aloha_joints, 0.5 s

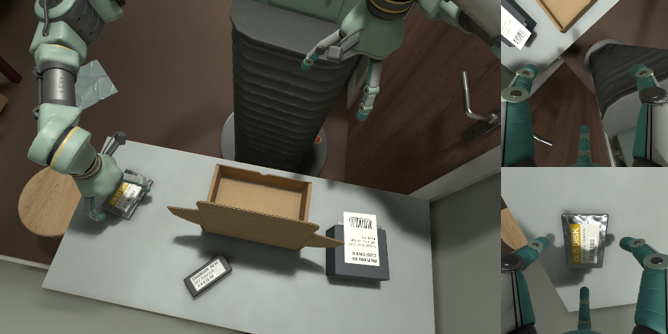R joints 75 37 -78 73 -137 108 125, 591 -281 862, 0 0 -100, 57 82 0, 116, tips 0 -66 147, 57 33 146, -57 33 146. L joints 103 33 -65 138 -104 128 -25, 283 134 1102, 0 0 -100, 0 -100 0, 142, tips 0 82 147, 71 -41 147, -71 -41 147. Torso joints 358. Base. Camera 696 66 1534, -37 -9 -92, -33 94 4
[1.797, 0.581, -1.134, 2.412, -1.815, 2.233, -0.434, 1.00, 0.000, 0.082, 0.147, 0.071, -0.041, 0.147, -0.071, -0.041, 0.147, 1.316, 0.648, -1.360, 1.272, -2.391, 1.892, 2.178, 0.82, 0.000, -0.066, 0.147, 0.057, 0.033, 0.146, -0.057, 0.033, 0.146, 0.358, 0.000, 0.000, 0.000]

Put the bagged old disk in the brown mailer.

[1.797, 0.581, -1.134, 2.412, -1.815, 2.233, -0.435, 1.00, 0.000, 0.082, 0.147, 0.071, -0.041, 0.147, -0.071, -0.041, 0.147, 1.233, 0.621, -1.346, 1.216, -2.402, 1.802, 2.191, 0.62, 0.000, -0.053, 0.147, 0.044, 0.026, 0.146, -0.044, 0.026, 0.146, 0.357, 0.000, 0.000, 0.000]
